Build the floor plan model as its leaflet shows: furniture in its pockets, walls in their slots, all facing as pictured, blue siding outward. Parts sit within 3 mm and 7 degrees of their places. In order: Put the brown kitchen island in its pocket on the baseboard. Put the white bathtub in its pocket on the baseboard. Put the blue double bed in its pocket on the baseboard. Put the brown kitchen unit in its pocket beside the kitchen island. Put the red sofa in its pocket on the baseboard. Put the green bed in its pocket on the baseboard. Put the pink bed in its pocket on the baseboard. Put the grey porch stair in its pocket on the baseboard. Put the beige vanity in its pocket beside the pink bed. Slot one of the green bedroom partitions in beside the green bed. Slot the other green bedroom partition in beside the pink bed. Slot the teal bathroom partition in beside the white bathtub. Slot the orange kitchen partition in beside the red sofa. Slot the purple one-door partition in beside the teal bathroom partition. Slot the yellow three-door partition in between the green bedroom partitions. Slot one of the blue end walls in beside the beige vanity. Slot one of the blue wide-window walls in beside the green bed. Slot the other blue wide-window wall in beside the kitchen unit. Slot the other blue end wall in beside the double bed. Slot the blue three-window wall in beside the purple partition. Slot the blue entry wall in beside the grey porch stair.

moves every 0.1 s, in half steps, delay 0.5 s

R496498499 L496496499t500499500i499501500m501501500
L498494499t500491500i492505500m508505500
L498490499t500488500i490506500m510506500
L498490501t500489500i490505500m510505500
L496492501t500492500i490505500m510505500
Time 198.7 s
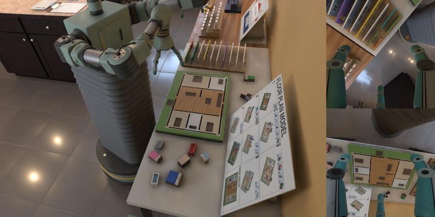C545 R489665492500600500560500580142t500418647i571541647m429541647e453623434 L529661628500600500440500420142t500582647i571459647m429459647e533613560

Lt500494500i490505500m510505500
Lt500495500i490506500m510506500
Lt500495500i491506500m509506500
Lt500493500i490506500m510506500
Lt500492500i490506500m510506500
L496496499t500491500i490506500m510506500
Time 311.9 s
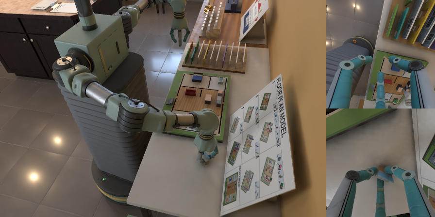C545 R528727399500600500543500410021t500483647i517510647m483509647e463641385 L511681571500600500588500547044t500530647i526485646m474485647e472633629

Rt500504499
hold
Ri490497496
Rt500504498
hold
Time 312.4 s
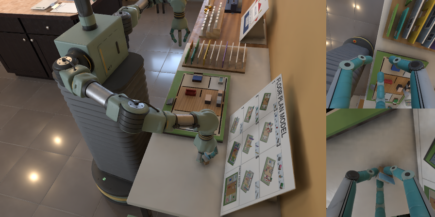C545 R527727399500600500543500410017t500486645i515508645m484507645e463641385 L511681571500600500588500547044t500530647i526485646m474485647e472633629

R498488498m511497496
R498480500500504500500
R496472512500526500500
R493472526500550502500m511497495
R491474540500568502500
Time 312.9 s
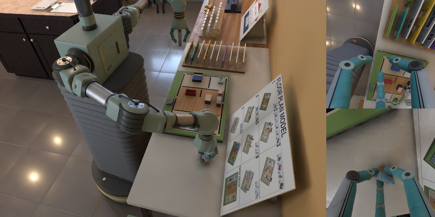C545 R527727399500600500543500410017t500486645i515508646m484508645e463641385 L511681571500600500588500547044t500530647i526485646m474485647e472633629

R491478546500574502500i489497495
R489482550500576502500
R489486550500578502500m511498495
R489488550500578502500
R489488550500576502500t500503499
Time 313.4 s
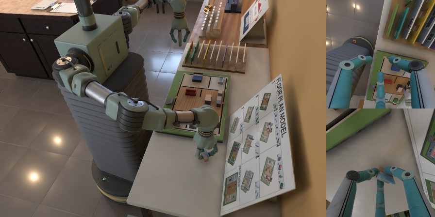C545 R527723402500600500527500404017t500486645i516508646m484508646e463639385 L511681571500600500588500547044t500530647i526485646m474485647e472633629

R489488550498576502500
R489490552498576502500m511497495
R489490552498578502500i489498495
R491490550500576502500e510516516
R489490550500576502500
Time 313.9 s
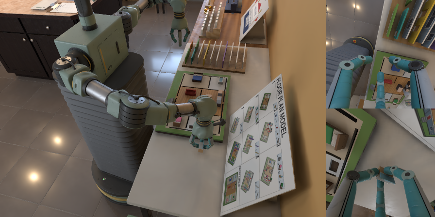C545 R526720413498600500470500405017t500486645i516508646m485508646e465638387 L511681571500600500588500547044t500530647i526485646m474485647e472633629

R489492550498576502500i488497495
R489492550498578502500
R489492552498578502500t500502499
R491492550498576502500
R491494550498576502500
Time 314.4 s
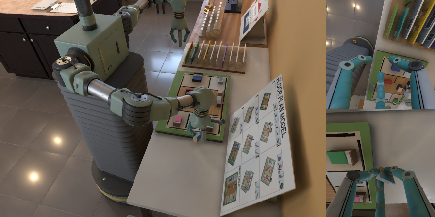C545 R524719424497600501424498435017t500486645i516508646m485508646e467638389 L511681571500600500588500547044t500530647i526485646m474485647e472633629

R489498548496574504500
R491502544498570502500i488498495
R493508530498548502500
R494510514m512497495
hold
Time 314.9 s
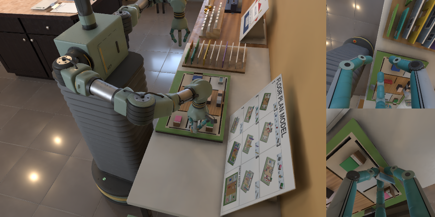C545 R522717435496600501401496487017t500486645i516508646m485508646e469641393 L511681571500600500588500547044t500530647i526485646m474485647e471633629

R496502498m511498495
hold
R498498498
Rm512497495
hold
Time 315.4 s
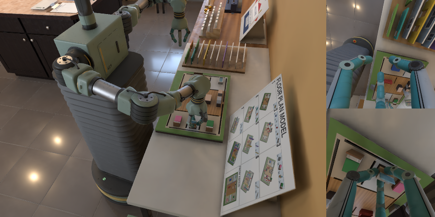C545 R521719442495600501403495525017t500486645i516509646m484508646e471644397 L511681571500600500588500547044t500530647i526485646m474485647e472633629

Rm512498495
hold
R498502500498500498500
R498506500498502496500
R498510500t500501499
R498512498
R498510498
R496510498i491498496m509498496
Rt500501500i497499499m503499499
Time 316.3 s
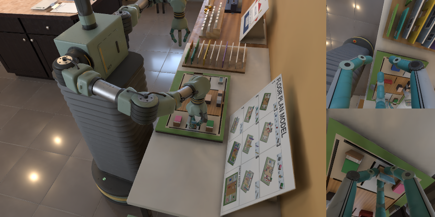C545 R521720442496600501403496525017t500486645i515509646m484508646e471644397 L511681571500600500588500547044t500530647i526485646m474485647e472633629

Rt500499500i501500500m499500500
Rt500498500i502501500m498501500
Rt500496500i503502500m497502500
Rt500496500i503503500m497503500
Ri502502500m498502500
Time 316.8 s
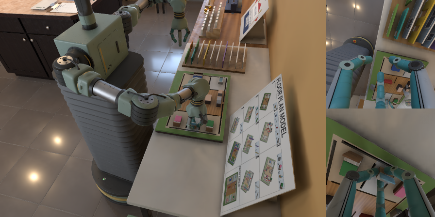C545 R521722442497600500403497526017t500486645i516509646m484508646e471646397 L511681571500600500588500547044t500530647i526485646m474485647e472633629

Rt500496501
Rt500496501
Ri501501501m499501501
Rt500498501
Rt500498501
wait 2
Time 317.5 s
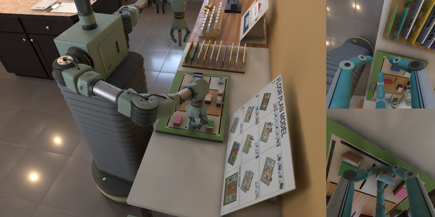C545 R521723442497600500403497526027t500480645i520511646m480511646e471647397 L511681571500600500588500547044t500530647i526485646m474485647e472633629

R498486500t500497500i503502500m497502500 L506506518500506498500t500491500i493504500m507504500
R498472498 L519516542500514498500t500497499i498501499m503501499
R498446500500502500500 L536530571500524498500t500494498i493504498m507504498e464506515
R496422500500506500500t500497500i503502500m497502500 L546538591500532498500t500495500i496502500m504502500
R496390500500510500500t500497500 L555546605500540498500t500497501i498501501
R492368496500512500500t500497500i502501500 L561548612500546496500t500497501i498501501m502501501
R473362481500514500500m499501500 L563550614500550496500t500499500i499500500m501501500
